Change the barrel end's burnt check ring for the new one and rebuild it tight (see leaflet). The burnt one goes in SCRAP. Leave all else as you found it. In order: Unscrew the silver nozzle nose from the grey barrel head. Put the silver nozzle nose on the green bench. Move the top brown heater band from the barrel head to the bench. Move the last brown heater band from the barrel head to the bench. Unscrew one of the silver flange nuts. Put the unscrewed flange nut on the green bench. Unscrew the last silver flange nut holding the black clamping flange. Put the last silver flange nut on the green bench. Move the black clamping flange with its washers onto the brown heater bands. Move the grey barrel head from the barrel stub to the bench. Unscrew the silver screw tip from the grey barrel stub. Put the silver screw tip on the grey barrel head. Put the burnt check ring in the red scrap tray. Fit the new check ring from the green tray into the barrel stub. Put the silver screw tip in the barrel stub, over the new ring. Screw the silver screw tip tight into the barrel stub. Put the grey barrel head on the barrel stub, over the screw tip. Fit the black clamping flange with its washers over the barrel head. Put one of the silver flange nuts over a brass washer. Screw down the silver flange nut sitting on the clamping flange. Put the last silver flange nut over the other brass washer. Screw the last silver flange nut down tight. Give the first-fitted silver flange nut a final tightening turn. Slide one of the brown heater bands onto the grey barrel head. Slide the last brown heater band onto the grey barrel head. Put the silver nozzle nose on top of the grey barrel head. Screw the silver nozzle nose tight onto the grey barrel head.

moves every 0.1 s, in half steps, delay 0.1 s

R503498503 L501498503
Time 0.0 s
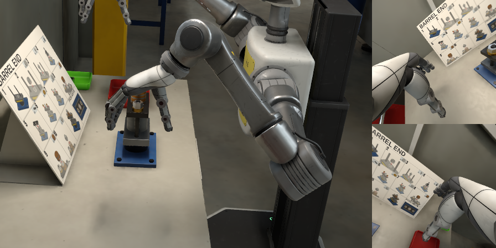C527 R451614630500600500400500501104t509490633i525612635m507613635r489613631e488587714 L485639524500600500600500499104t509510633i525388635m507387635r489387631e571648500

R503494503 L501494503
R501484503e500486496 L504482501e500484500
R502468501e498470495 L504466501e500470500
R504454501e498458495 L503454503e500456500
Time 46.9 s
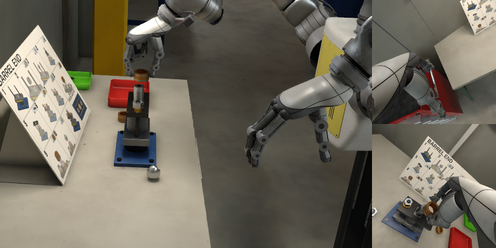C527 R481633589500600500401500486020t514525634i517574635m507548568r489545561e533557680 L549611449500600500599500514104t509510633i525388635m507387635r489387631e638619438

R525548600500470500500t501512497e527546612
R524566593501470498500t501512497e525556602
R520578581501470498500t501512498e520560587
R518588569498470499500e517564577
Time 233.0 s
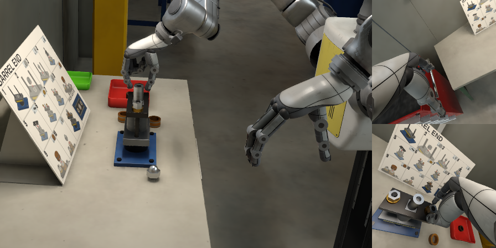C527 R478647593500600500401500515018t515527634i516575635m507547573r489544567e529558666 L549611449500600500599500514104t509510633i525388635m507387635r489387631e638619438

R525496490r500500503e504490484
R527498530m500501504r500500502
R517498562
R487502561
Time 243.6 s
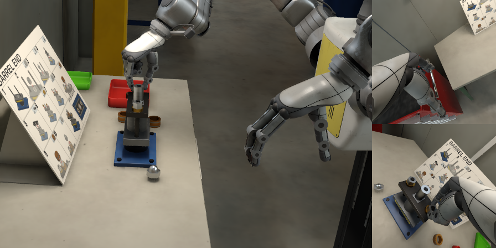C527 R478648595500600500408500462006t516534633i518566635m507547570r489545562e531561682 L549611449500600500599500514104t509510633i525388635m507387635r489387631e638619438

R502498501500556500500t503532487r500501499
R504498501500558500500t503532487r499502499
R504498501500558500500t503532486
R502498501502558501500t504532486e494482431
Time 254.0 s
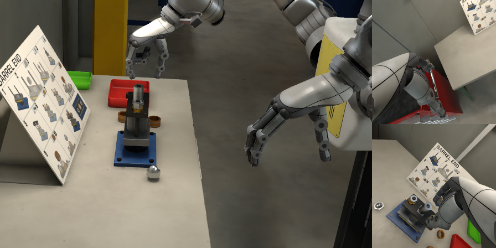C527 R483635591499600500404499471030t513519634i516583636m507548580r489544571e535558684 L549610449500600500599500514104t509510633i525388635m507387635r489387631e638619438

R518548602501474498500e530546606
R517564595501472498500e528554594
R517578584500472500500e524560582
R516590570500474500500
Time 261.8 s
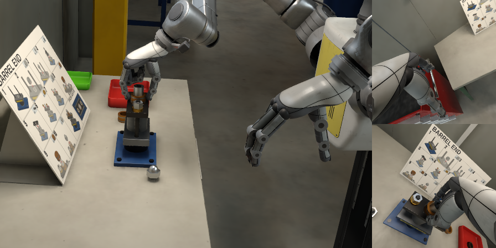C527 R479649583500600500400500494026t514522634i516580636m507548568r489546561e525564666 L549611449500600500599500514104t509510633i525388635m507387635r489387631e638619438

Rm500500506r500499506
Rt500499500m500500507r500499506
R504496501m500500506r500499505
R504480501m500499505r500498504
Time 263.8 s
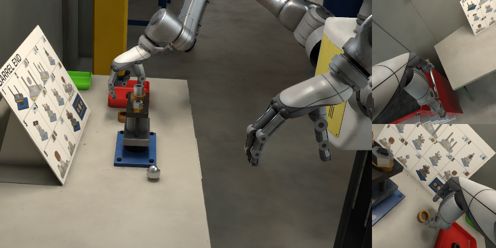C527 R467672627500600500402500478031t513518634i516583635m507547580r489544571e532583703 L549611449500600500599500514104t509510633i525388635m507387635r489387631e638619438

R502532507
R501512503
hold
hold
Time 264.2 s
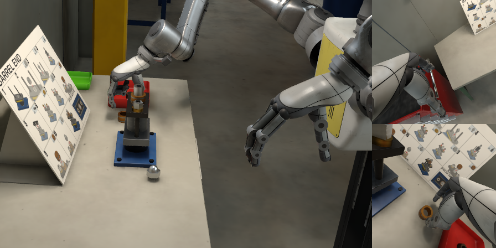C527 R466676628500600500403500478031t513518634i516583635m507547580r489544571e531586704 L549611449500600500599500514104t509510633i525388635m507387635r489387631e638619438

hold
R501512503500498500500
R500528504
R500536504
R501536503t500501500i500498500
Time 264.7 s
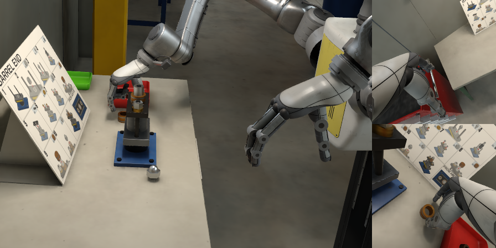C527 R466681628500600501403500477031t513518634i516583635m507547580r489544571e530589704 L549611449500600500599500514104t509510633i525388635m507387635r489387631e638619438

R502524501t501505500i500495500
R502512501
Ri500495500
R501500503t501503500i500495500
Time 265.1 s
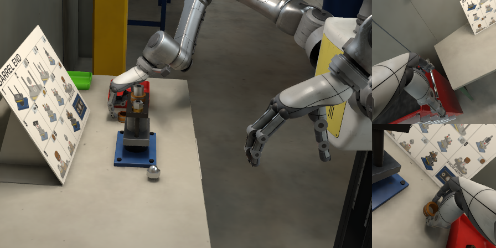C527 R466685628500600500403500477024t514522634i517579635m507547580r489544571e529592704 L549611449500600500599500514104t509510633i525388635m507387635r489387631e638619438

Rt501503500i500495500
Rt501504500i500495500
Rt500501500i500498500
Rt500506499i500493498m500500498r500500499
Rt501511498i501488497m500500496r500500497
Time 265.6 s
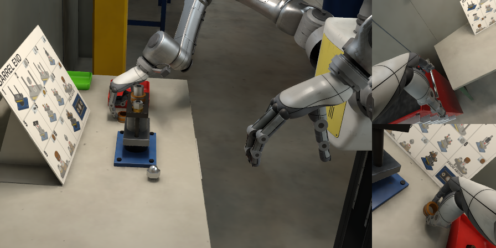C527 R466685628500600500403500477021t514524634i517575636m507547580r489544571e529592704 L549611449500600500599500514104t509510633i525388635m507387635r489387631e638619438

Rt501513497i502488497
Rt501514497i502487497m500500497r500500497
Rt501513497m500500497r500500497
Rt501513498m500500497r500500497
R501490503t501513498m500500497r500501497
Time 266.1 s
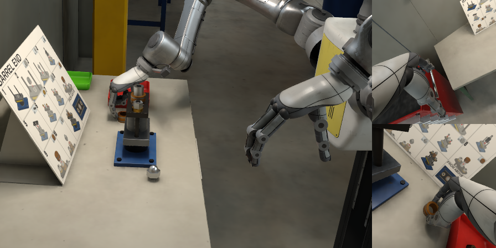C527 R466685628500600500403500477019t514525634i517574635m507547575r489544567e529592704 L549611449500600500599500514104t509510633i525388635m507387635r489387631e638619438

R502478501t501513497m500500497r500501497
R503448499500502500500t501513497m500500497r500501497e510464497
R504420495500506500500t501513497m500500497r500501497e516444493
R508398486500508500500t501513497m500500497r500501497e518432488
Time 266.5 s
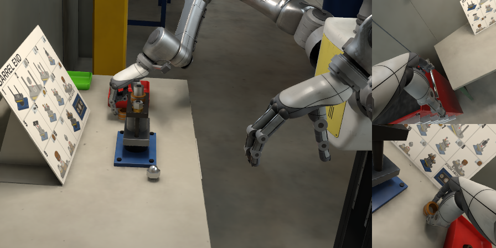C527 R466678628500600500402500478019t514525634i517574635m507547571r489545563e531585704 L549611449500600500599500514104t509510633i525388635m507387635r489387631e638619438

R510390474500506500500t501513497m500501498r500501498e517430479
R514392458500506500500t500513497m500501498r500501499e512432468
R516398448500508500500t500513497m500501499e508436458
R521406435501508498500t500513497e501438447
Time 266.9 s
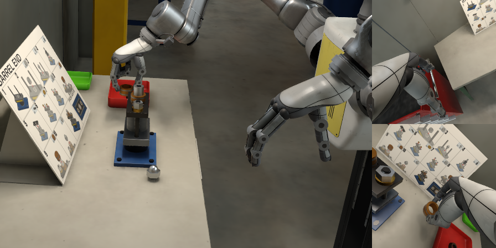C527 R468656621499600500401499483020t514525634i517574635m507548568r489546560e534572698 L549611449500600500599500514104t509510633i525388635m507387635r489387631e638619438

R525414426501506498500t500513497e496442438
R527426414502506501500t500513497e490448427
R528438406502508501500t500513497e487454418
R529454402500508500500t500513497e485462411
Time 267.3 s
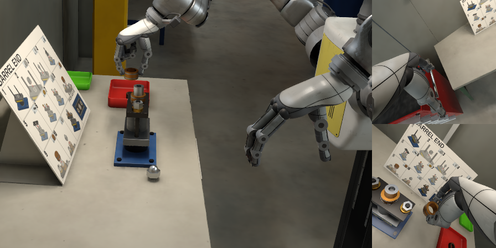C527 R473639604500600500401500488020t514525634i517574635m507548568r489546560e533560684 L549611449500600500599500514104t509510633i525388635m507387635r489387631e638619438

R531470405500506500500t500513497e485472411
R526490422500506500500t500513497e485484423
R519504445t500513497e485496440
R511510472t500513497
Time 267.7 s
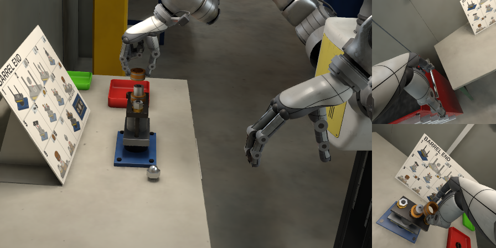C527 R478635585500600501400500493020t514525634i517574635m507548568r489546560e530556668 L549611449500600500599500514104t509510633i525388635m507387635r489387631e638619438

R504508491t500513497
Rt500513497
Rt500513497
Rt500513497
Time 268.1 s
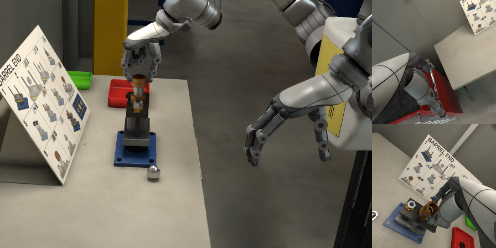C527 R479636583500600500400500493020t514525634i517574635m507548568r489546560e529557667 L549611449500600500599500514104t509510633i525388635m507387635r489387631e638619438

Rt500513497
Rt500513497
R500500504t500513497
R500502504500502500500t500513497
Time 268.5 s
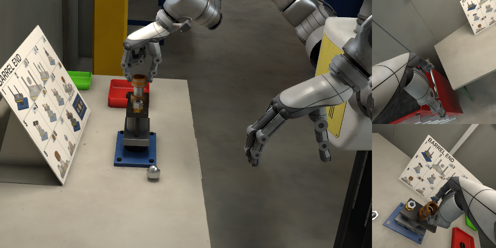C527 R479636583500600500400500493020t514525634i517574635m507548568r489546560e529557667 L549611449500600500599500514104t509510633i525388635m507387635r489387631e638619438

R501506503t500513497
R504510501t500513497
Rt500513497
R501502503t500513497
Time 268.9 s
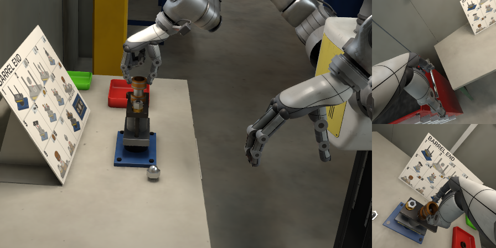C527 R479638583500600500400500494020t514525634i517574635m507548568r489546560e529557667 L549611449500600500599500514104t509510633i525388635m507387635r489387631e638619438

Rt500513497
Rt500513497
Rt500513497
Rt500513497
R503502503t500513497
R503514503t500513497
R501526503t500513497
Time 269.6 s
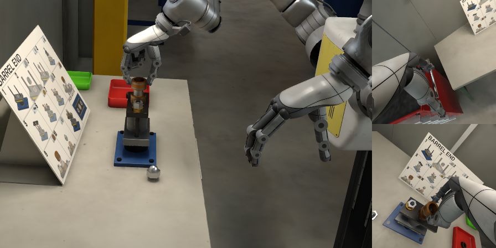C527 R479639583500600500400500494020t514525634i517574635m507548568r489546560e528558667 L549611449500600500599500514104t509510633i525388635m507387635r489387631e638619438

R501522503t500513497
Rt500510498i501490498
R504500501t500503499i500497499
R504500501t500499500i500501500
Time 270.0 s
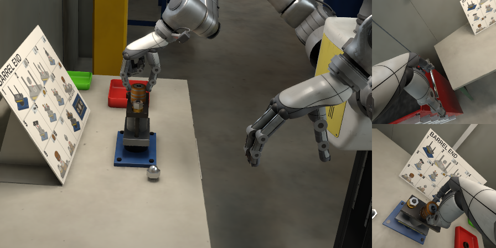C527 R479643583500600500400500494020t514525634i517575635m507548568r489546560e527560666 L549611449500600500599500514104t509510633i525388635m507387635r489387631e638619438

hold
R501500503t500499500i500501500
hold
Rt499497500i500503500
Rt499494500i500506500m500499504r500499503
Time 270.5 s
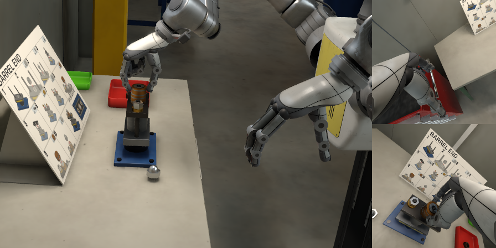C527 R479643583500600500400500494024t514522634i517577635m507548568r489546560e527560666 L549611449500600500599500514104t509510633i525388635m507387635r489387631e638619438

Ri500506500m500499507r500499506
Rt500498500m500498508
Rm500500507r500499506
R501496503m500500505r500499505
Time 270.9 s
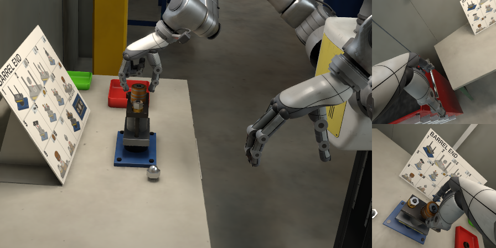C527 R479643583500600500400500494030t513518634i517583635m507546576r489545567e527560666 L549611449500600500599500514104t509510633i525388635m507387635r489387631e638619438

R501478503r500498504
R504462500500498500500t500502500i499499500m500500502r500499503e513480499
R511468483500492500500t500501500i500499500e510482487
R518486460500486500500t500505500i500495500m499500500r500500499e500494472
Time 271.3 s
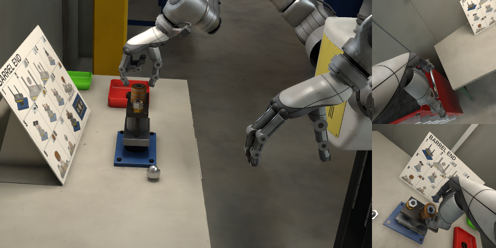C527 R480638581500600500400500492029t513519634i516582635m507547580r489543571e529557666 L549610449500600500599500514104t509510633i525388635m507387635r489387631e638619438

R527508431500478500500t500501500i500499500m500500501r501500500e488506454
R536526413500472500500i500499500e479516443
R540544408499466502500t500505499i500494499m500500499r500500499e473530438
R536558413497466501500t500501500i500499500m500501500r499500500e467542440
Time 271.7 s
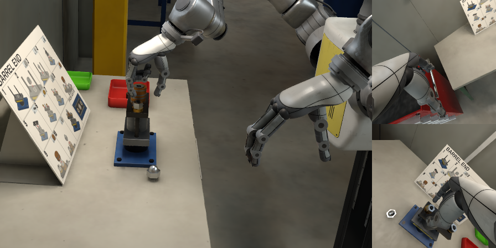C527 R486643564500600501404500472025t514522634i516579635m507547580r490543571e525560655 L549611449500600500599500514104t509510633i525388635m507387635r489387631e638619438

R531574426498466499500t500502500i500497500e465554448
R528588440498466499500t500498501i500502501m500500501r500500501e461568457
R520596459498468499500i500501500e461576472
R512590475497470501500e465576484
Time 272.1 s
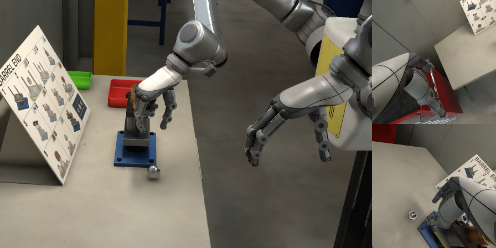C527 R491660550500600501413501450024t514522634i516579636m507547580r489543571e518572645 L549611449500600500599500514104t509510633i525388635m507387635r489387631e638619438

R507572488497476501500e474564496
R505552498498484499500e480548501
R504526501e489528502
R501508503e495512502
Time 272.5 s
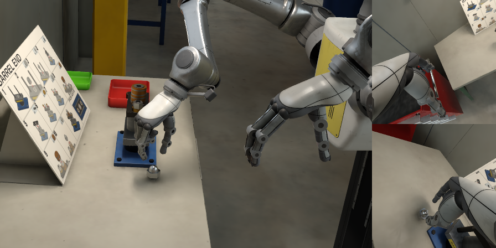C527 R492672548500600501420501440025t514522634i516579635m507547580r489544571e514582645 L549611449500600500599500514104t509510633i525388635m507387635r489387631e638619438

R501500503497500501500e500502500
Re500502500
hold
R501500503
